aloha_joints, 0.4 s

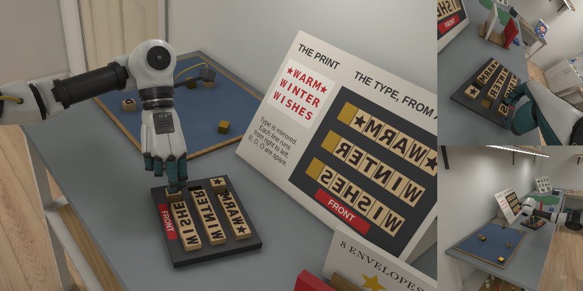R joints 39 42 51 -3 -105 102, 377 -682 57, -1 1 -100, -68 -73 0, 29, tips 16 26 124, 24 68 126, 6 71 125, -10 42 56, -22 42 51. Torso joints 312. Base. Camera -161 -1058 635, 71 37 -60, 50 -86 6
[0.682, 0.741, 0.897, -0.051, -1.828, 1.775, 0.30, 0.016, 0.026, 0.124, 0.024, 0.068, 0.126, 0.006, 0.071, 0.125, -0.010, 0.042, 0.056, -0.022, 0.042, 0.051, 0.312, 0.000, 0.000, 0.000]

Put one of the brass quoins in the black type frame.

[0.558, 0.645, 1.281, -0.094, -1.907, 1.592, 0.29, 0.015, 0.025, 0.124, 0.024, 0.069, 0.125, 0.006, 0.068, 0.125, -0.010, 0.041, 0.064, -0.021, 0.039, 0.058, 0.312, 0.000, 0.000, 0.000]
